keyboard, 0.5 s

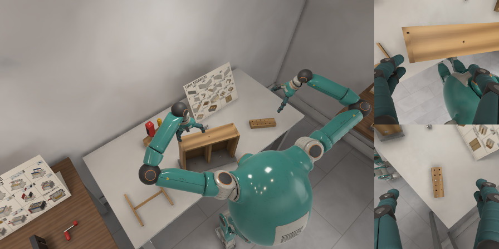R 520 1067 978, -32 93 17, -4 -19 98, 126, tips 0 -75 145, 12 74 147, -12 74 146. L 5 1022 699, 22 97 10, 95 -23 19, 110, tips 0 65 145, 12 -63 147, -12 -63 147. Base. Camera 1403, -1 80 60, 100 2 0

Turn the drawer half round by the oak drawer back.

R> x1 L> d40 f13 w24 i1 e33 j5
